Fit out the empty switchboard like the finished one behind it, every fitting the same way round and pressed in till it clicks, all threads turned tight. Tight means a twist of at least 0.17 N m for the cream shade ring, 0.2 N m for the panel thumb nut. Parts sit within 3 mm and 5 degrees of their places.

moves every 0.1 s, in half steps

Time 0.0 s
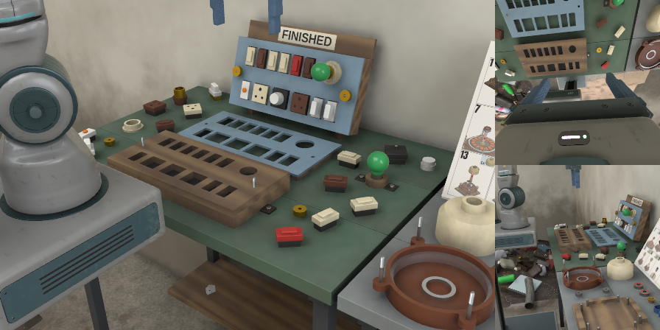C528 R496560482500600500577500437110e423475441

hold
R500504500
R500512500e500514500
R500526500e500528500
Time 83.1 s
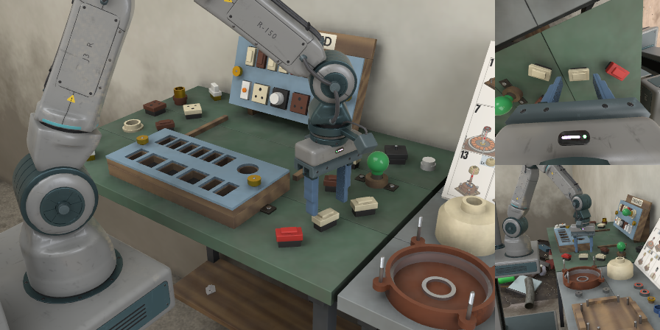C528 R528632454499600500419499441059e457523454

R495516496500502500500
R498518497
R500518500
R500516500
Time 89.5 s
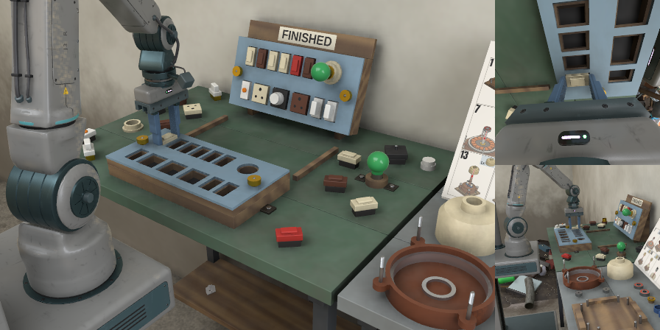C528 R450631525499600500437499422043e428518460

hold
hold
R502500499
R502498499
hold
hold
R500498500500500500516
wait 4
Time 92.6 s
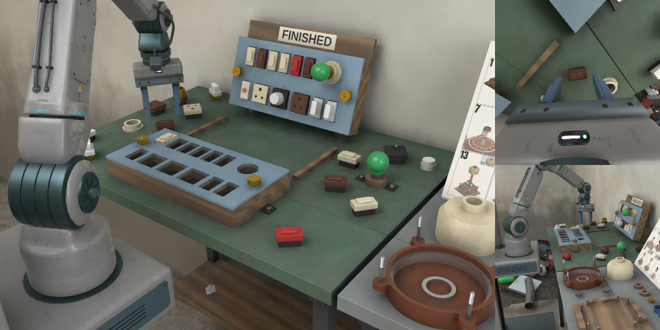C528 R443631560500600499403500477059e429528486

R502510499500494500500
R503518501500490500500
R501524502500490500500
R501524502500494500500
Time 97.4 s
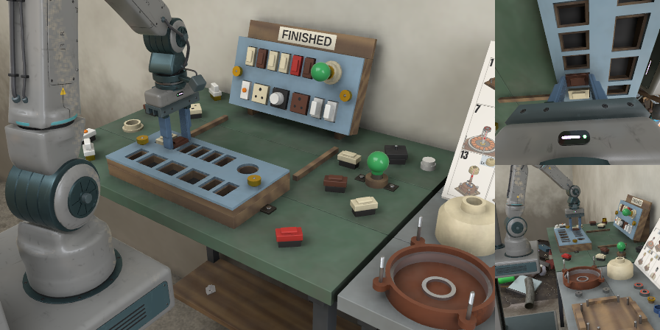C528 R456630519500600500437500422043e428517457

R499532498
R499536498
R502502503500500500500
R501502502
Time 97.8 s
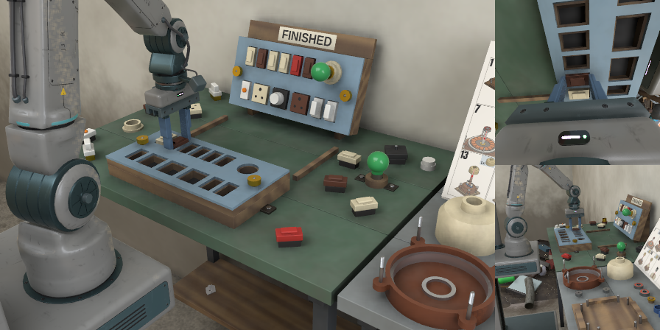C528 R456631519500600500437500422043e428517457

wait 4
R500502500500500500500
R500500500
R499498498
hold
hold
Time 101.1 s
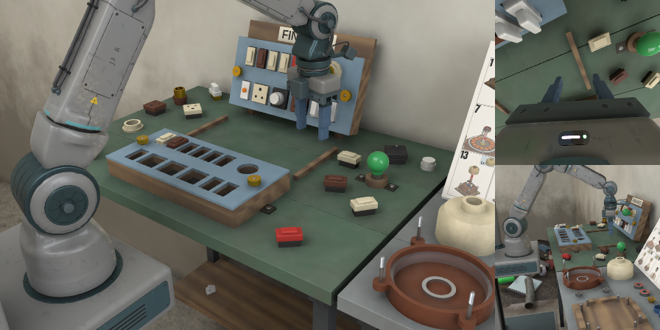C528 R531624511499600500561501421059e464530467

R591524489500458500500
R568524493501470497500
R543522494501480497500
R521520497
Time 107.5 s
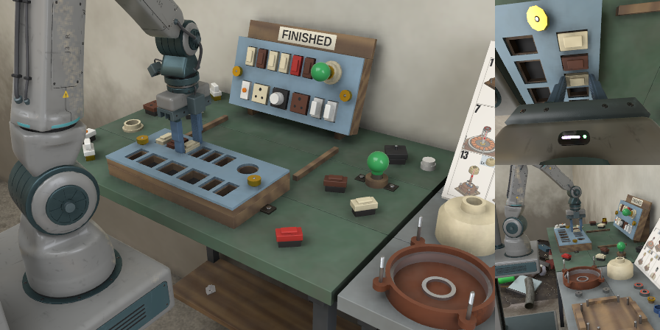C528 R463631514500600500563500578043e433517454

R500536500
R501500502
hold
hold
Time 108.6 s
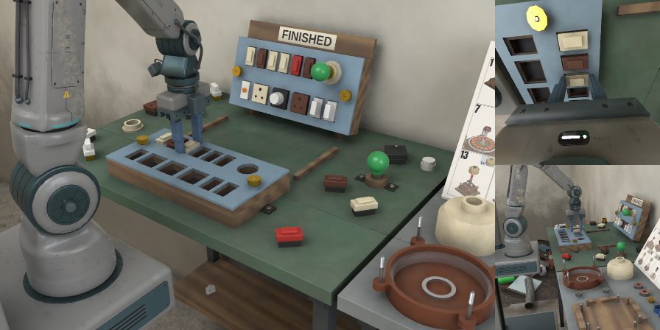C528 R463631514500600499563501578043e433517453

hold
hold
R500502500
R501492497
R506474494
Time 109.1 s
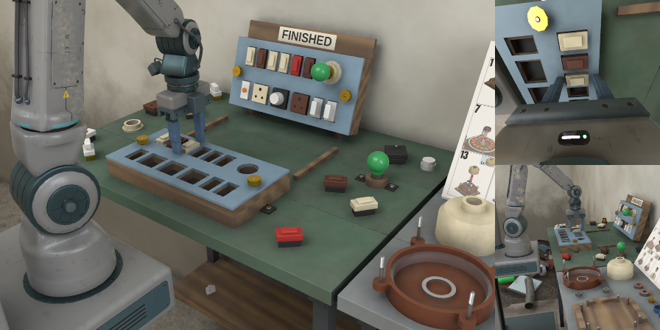C528 R463630514500600499563501578059e432516453

R529462481500502500500
R561464462499508498500
R588472445496516498500
R604482436495522496500
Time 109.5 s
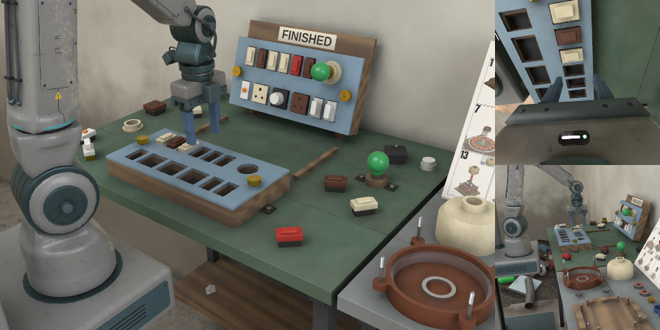C528 R474622507501600498567501574059e430516449

R611488432495526496500
R612494429495528496500
R612498429494530494500
R612502429493530495500
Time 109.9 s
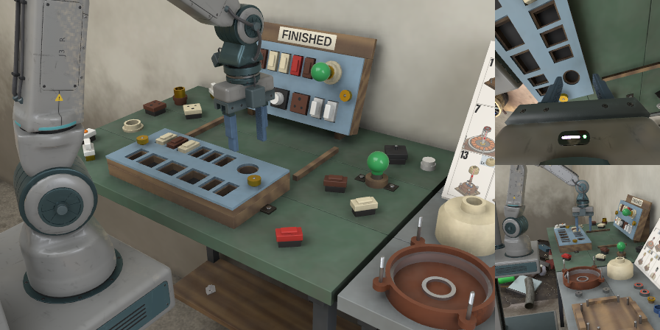C528 R498621493503600495581500559059e437517449

R612504429493532495500
R612508429493532495500
R610510430493530495500
R610514430493528495500
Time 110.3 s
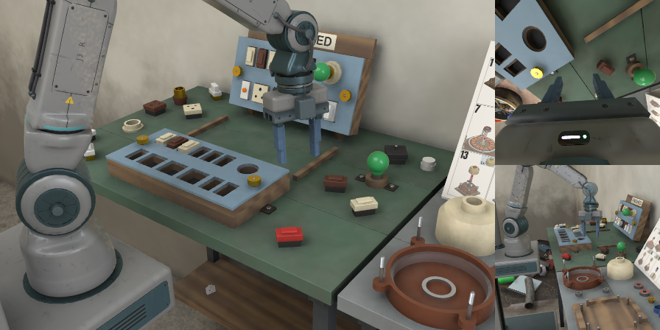C528 R518622480504599490591501541059e451520450

R605518433494526497500
R595522441494522497500
R578524451495516499500
R557524463496512498500
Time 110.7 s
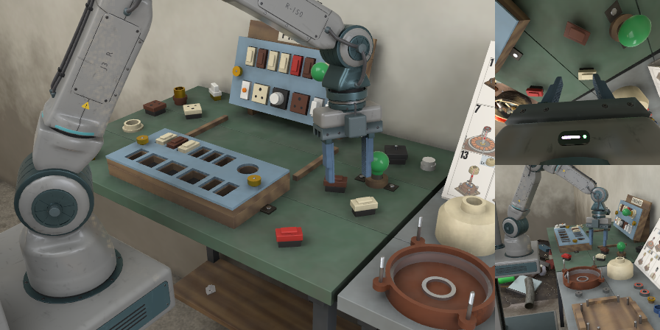C528 R541626466503599484597501524059e465527451

R537522476499508498500
R519518489
R507512496
R502506499
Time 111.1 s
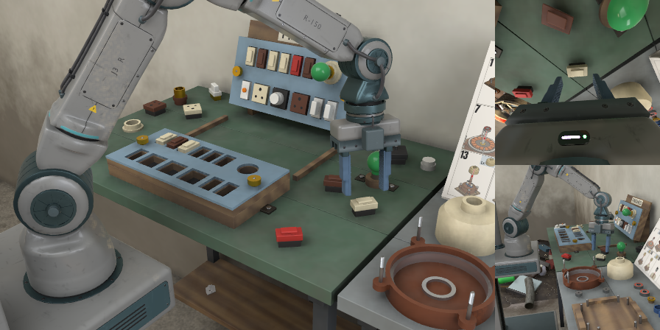C528 R546630462503599484598501520059e470530452

hold
hold
hold
R500508500
R500518500
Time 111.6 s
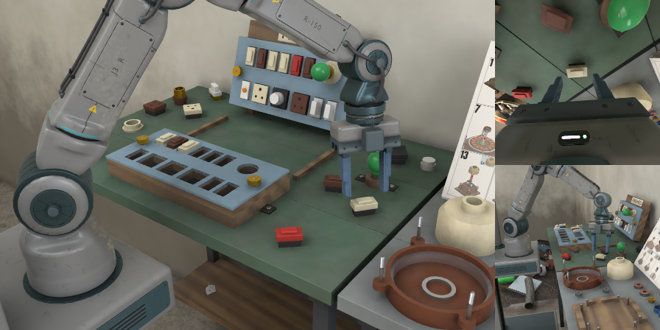C528 R547631462503599484598500520059e471531452

R500524500
R498524501
R498520501
R500514500
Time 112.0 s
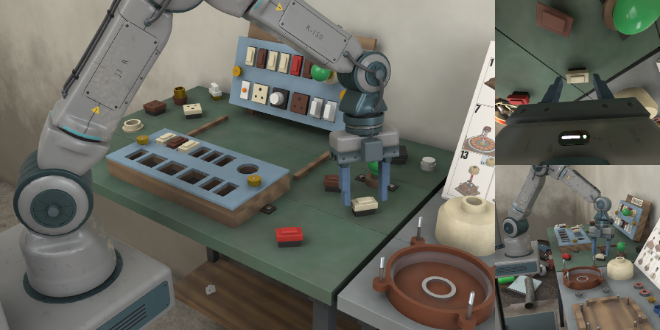C528 R546636462503599484598500520059e473532452

hold
hold
hold
R500500500500500500472
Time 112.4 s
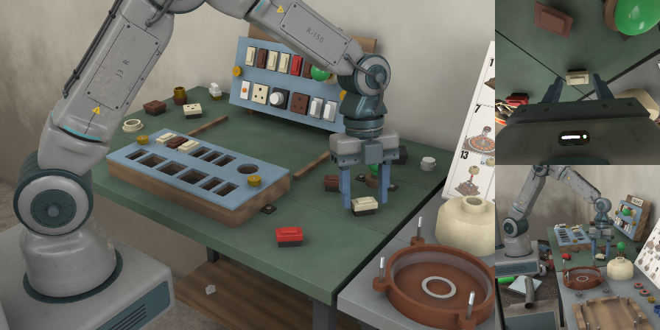C528 R546637462503599484598500520059e473532452

hold
hold
hold
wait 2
R495482503
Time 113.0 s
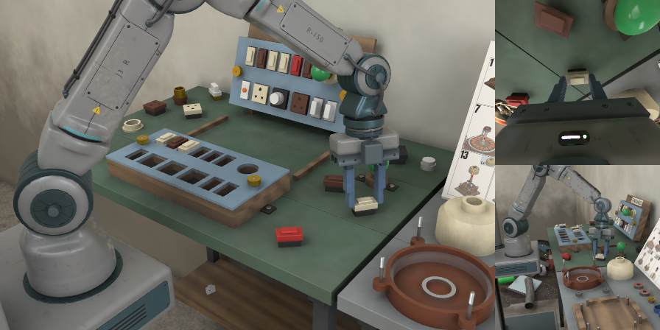C528 R546637462503599484598501520043e473532452

R486462508
R460450523
R437448539
R415454553
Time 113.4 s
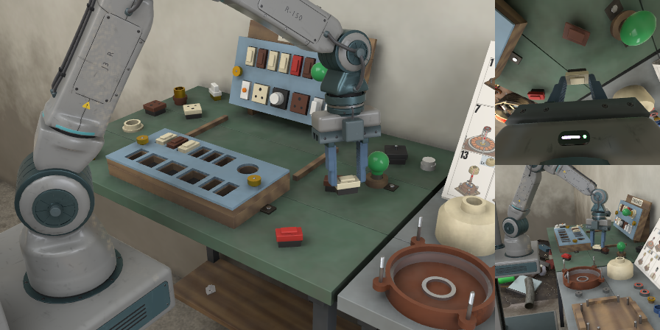C528 R537626468503599484598500520043e464527452

R404464557
R399472560498496501500
R397476561500490500500
R398482563501478502500
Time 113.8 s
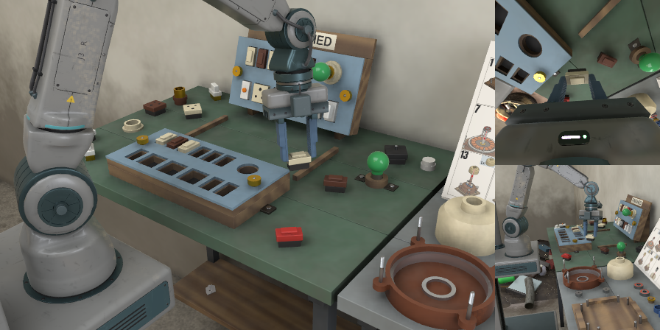C528 R515621481505598483597499525043e449520452

R397486561501468502500
R398490563498460501500
R398494563500456500500
R398498563500454500500
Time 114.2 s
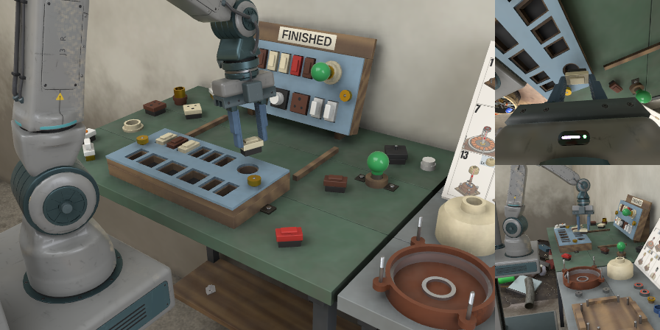C528 R494619494510598485585500553043e436517450

R400502562501454502500
R407506558499460503500
R417512552500466500500
R436518541500476500500
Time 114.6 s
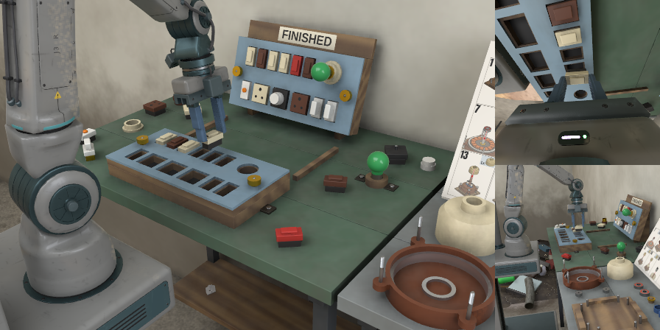C528 R475621505514598488567500574043e429515449

R454520529501484502500
R475518517501492502500
R488514507
R497508502
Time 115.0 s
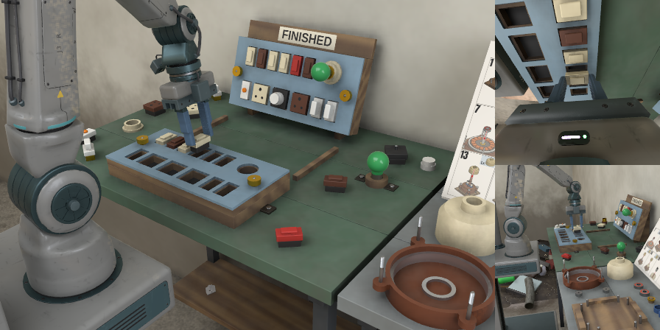C528 R470624508514598489563500578043e429516451

R500504500
hold
hold
R500504500
R500508500
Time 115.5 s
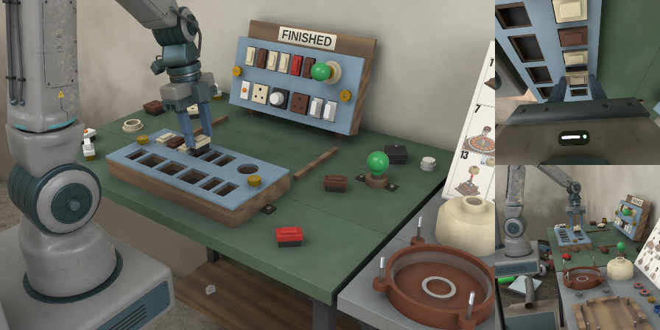C528 R470625508514598489563500577043e429516451

R501510502
R503512501
R502512499
R499512498
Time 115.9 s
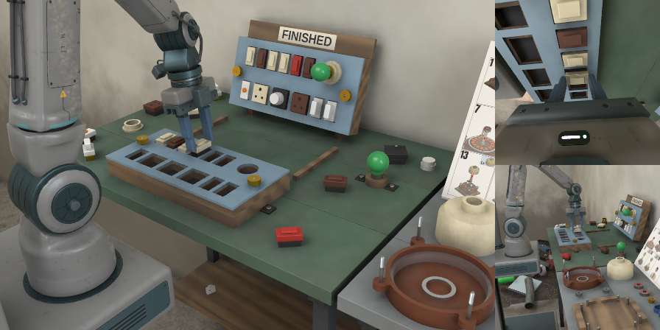C528 R470627508514598489563500577043e431516453

R500512500
R500514500
R500516500
R500520500
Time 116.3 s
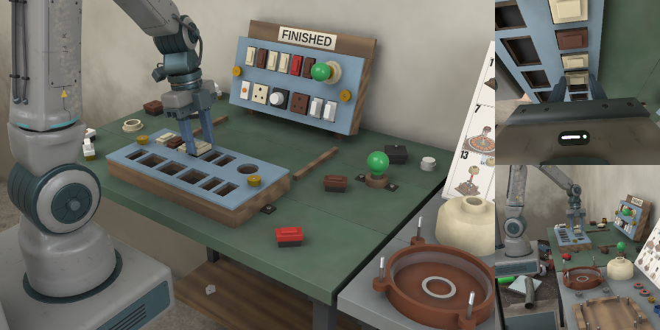C528 R470629508514598489563500578043e431516453

R500520500
R500524500
R500528500
R500532500
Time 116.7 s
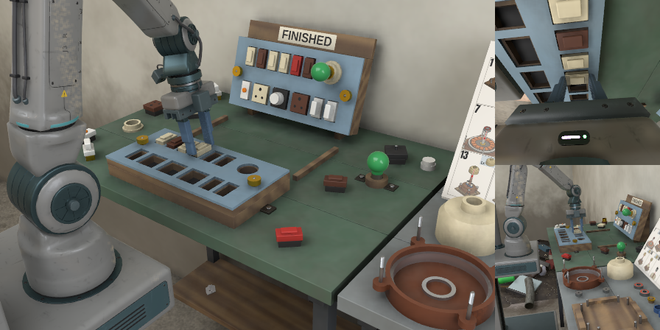C528 R470629508514598489563499578043e432516454

R500534500
R500532500
R500538500
R501502502
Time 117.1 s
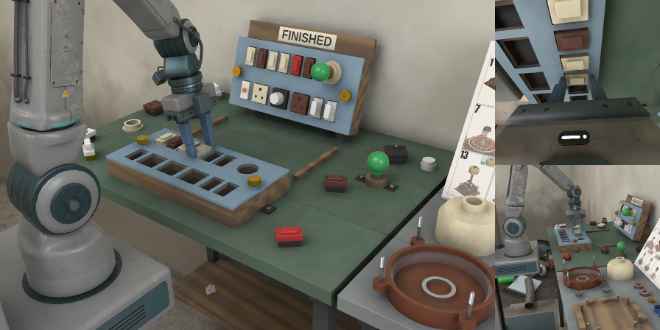C528 R470630508514598489563500577043e433517455

R502502503
R502502503500500500500
hold
hold
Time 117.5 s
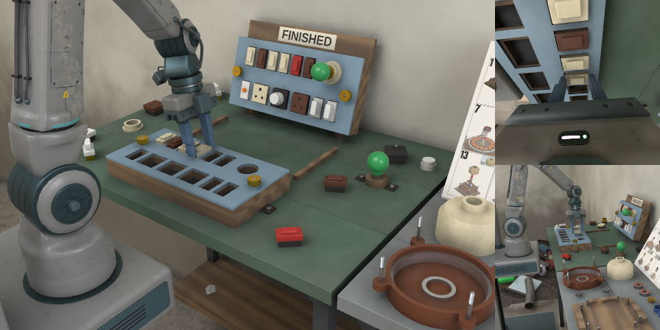C528 R470630508514598488563500577043e432517454

hold
R502500503
R502498503
hold
hold
R500500500
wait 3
R500500500500500500516
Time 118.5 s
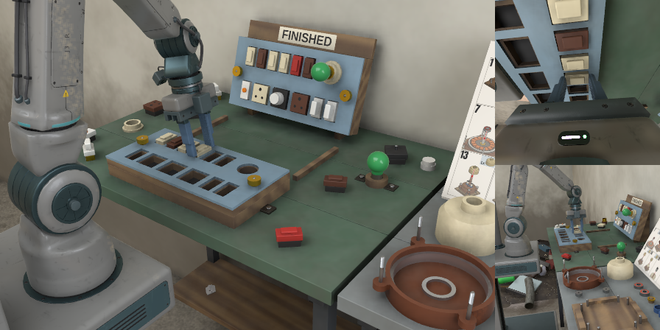C528 R470630508514598488563500577045e432517454

hold
hold
hold
R502494499
R506476494
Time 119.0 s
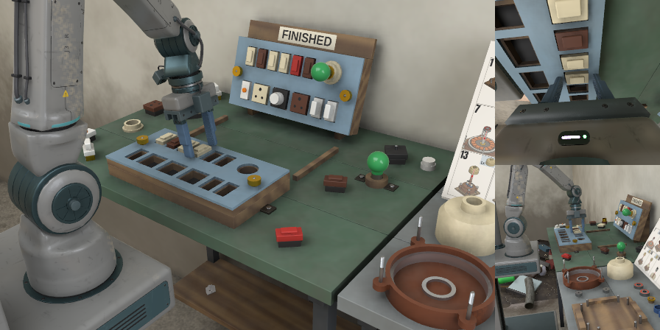C528 R470629508514598488563500577059e432517454

R516462479500504500500
R531462450501512502500
R547470420502522503500
R557480403505530504500
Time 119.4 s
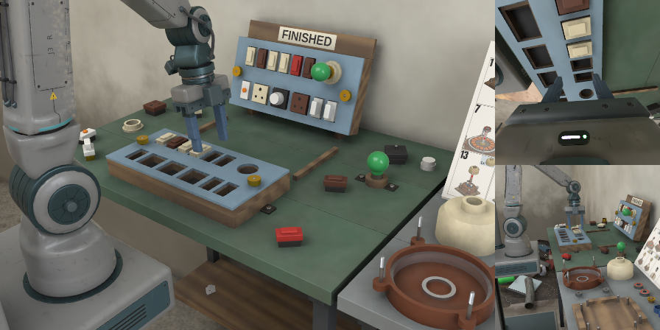C528 R478622496511599488572500570059e427515447

R560488396506536506500
R563496393507540505500
R563500393507544505500
R564504394506544503500
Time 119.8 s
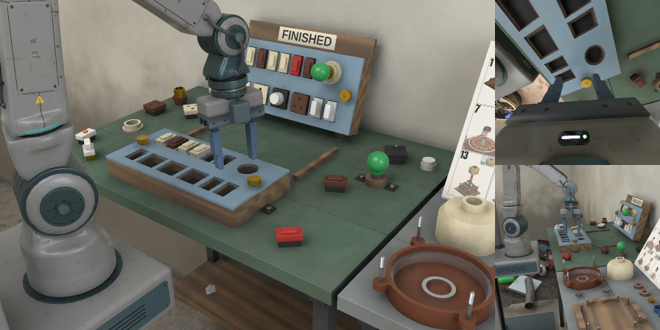C528 R491621474504600492589500545059e425515442

R563508397506544503500
R563512397508542502500
R561518398508540502500
R557522407505534501500
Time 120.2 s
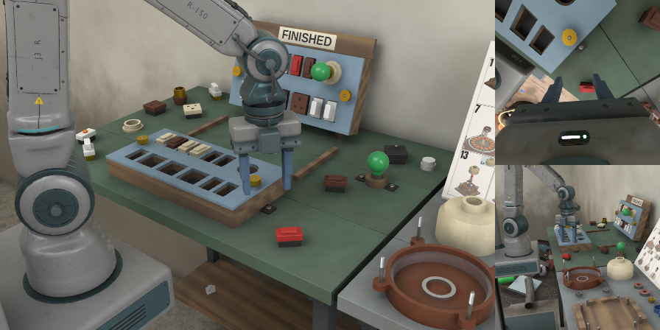C528 R504624453500600498599501517059e432515441

R548524422504526500500
R536526442503518498500
R524526461502512499500
R512522481
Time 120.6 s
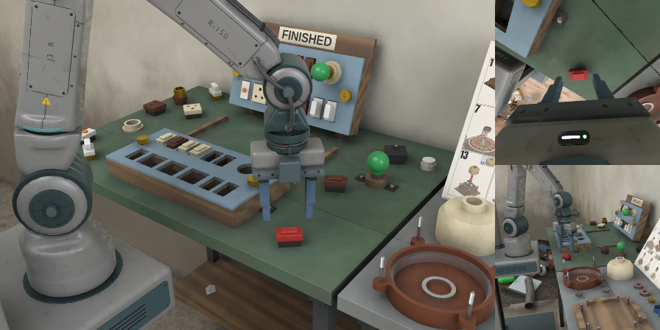C528 R511630442500600500600500505059e441517441

R505514493500502500500
hold
R502502499
hold
R500500500
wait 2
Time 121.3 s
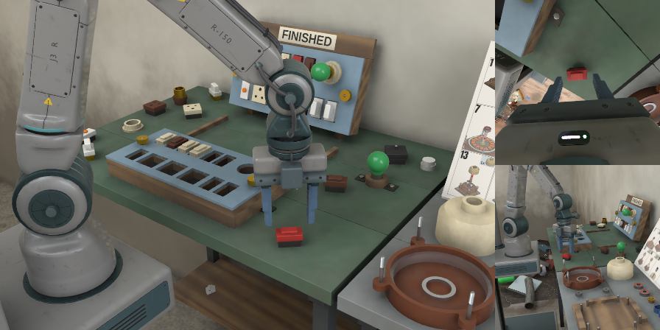C528 R511631441500600500600500505059e443517441

R500510500
R500518500
R498524501
R498524501
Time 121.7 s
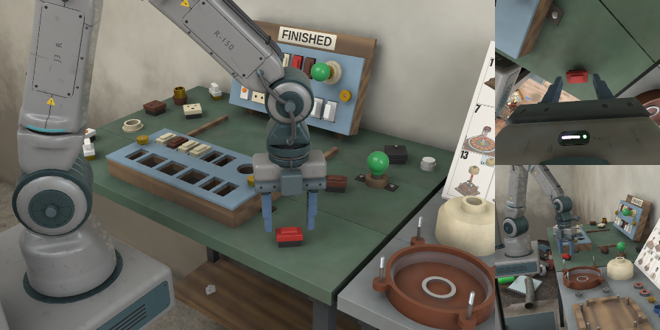C528 R511635441500600500600500505059e445518442

R500520500
R502512499
R500506500
hold
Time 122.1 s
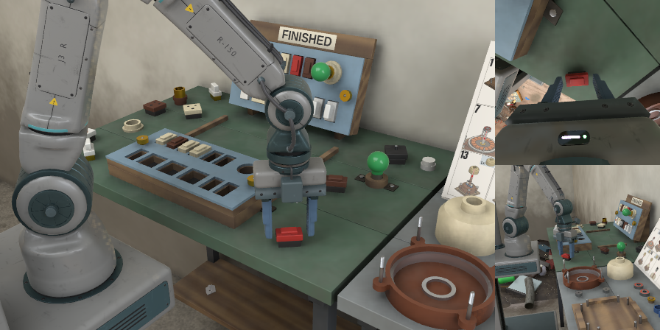C528 R511637441500600500600500505059e447519442

hold
hold
R500500500500500500472
hold
hold
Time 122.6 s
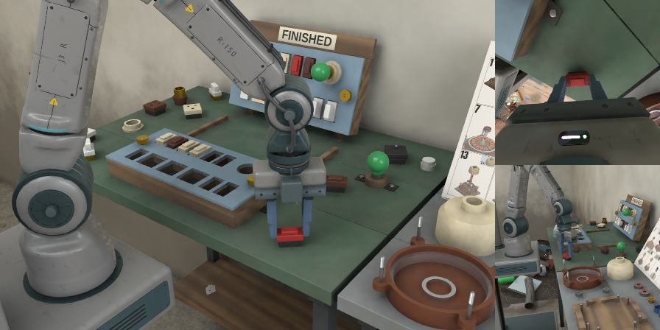C528 R511637441500600500600500505043e447519442

hold
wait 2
R499480503
R496460509
R485442530499490498500
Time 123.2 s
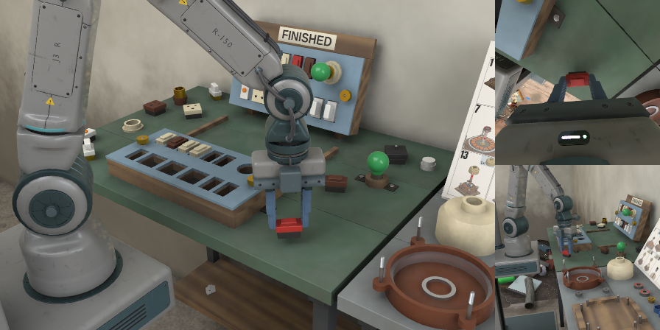C528 R511632443500600500600500505043e444518442

R471436554500480500500
R458440575500472500500
R449452589500466500500
R446466598500460500500
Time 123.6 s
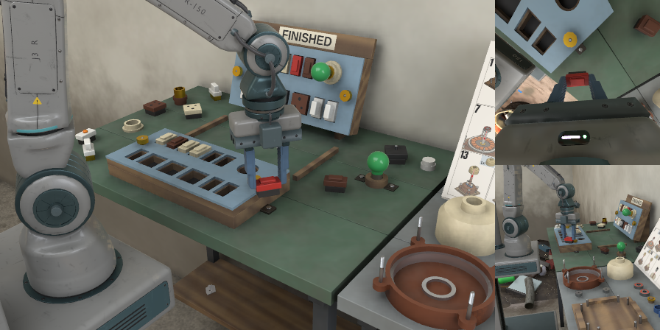C528 R501620459501600500596500527043e430515441

R443476602501458502500
R442486604499456503500
R442494604501456502500
R442500604500456500500
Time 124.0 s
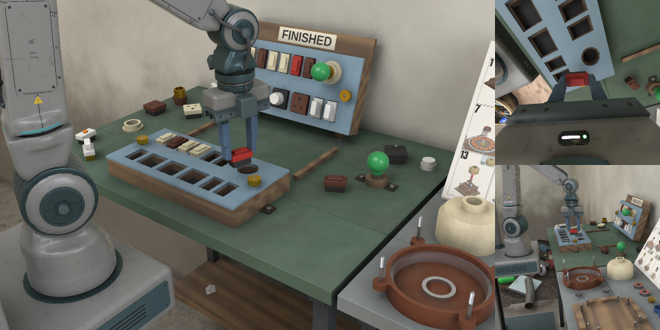C528 R489618481500600499583500556043e425515441

R443506602500460500500
R448512594501466502500
R455518583501472502500
R467524563503480501500
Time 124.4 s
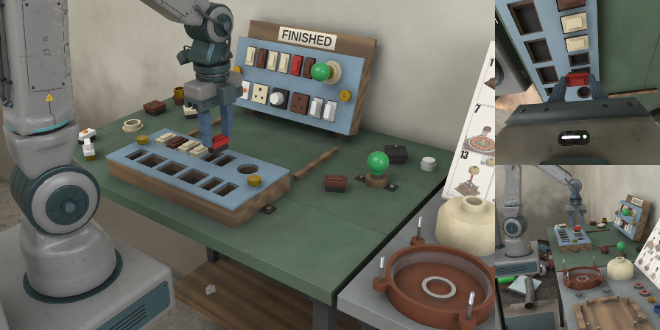C528 R479620499500600499567501574043e427515445

R476526543502486499500
R485522522500492500500
R494514510
R499508503
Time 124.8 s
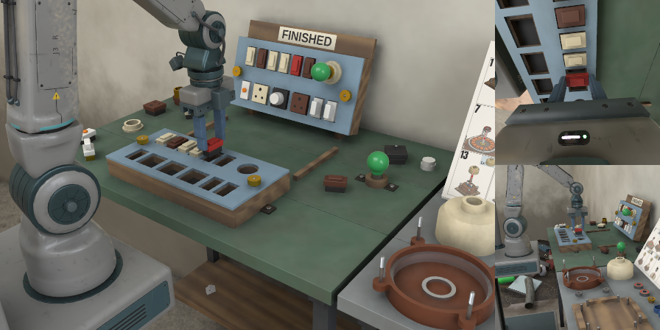C528 R476625504500600499563501577043e430516449

hold
R500502500
hold
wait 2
R500502500
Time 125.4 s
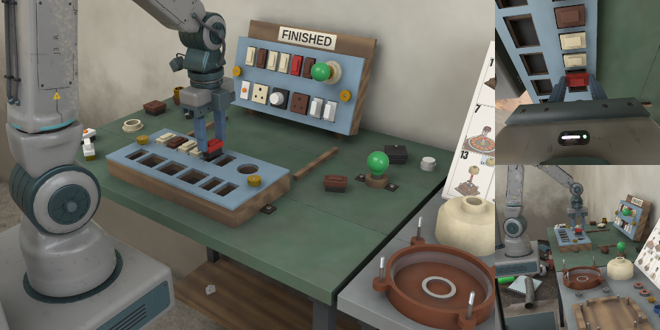C528 R476625504500600499564501577043e430516449

R500506500
R500510500
R500510500
R500512500
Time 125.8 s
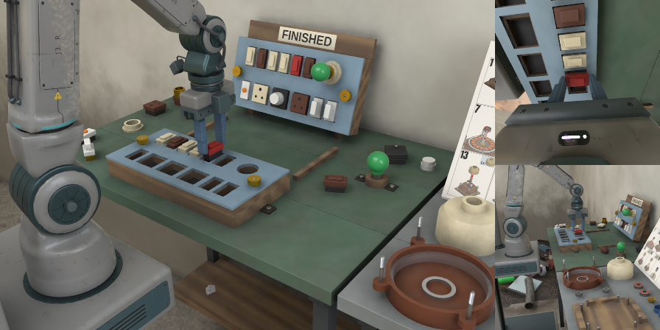C528 R476626504500600499564501577043e431516450

R500512500
R502512499
R503516501
R501516502
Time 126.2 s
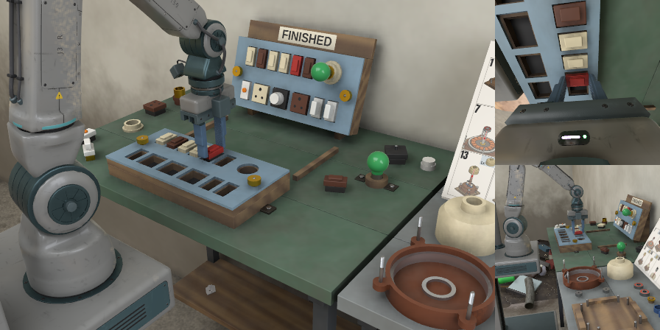C528 R476629504500600499563501577043e432516451

R501516502
R501518502
R501522502
R501524502
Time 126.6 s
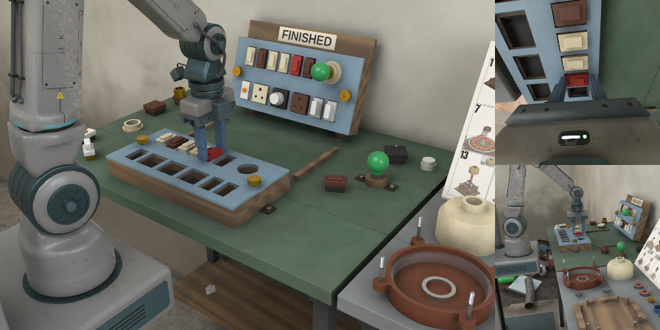C528 R476630504500600499563501577043e433516452

R501522502
R501526502
R501532502
R501536502
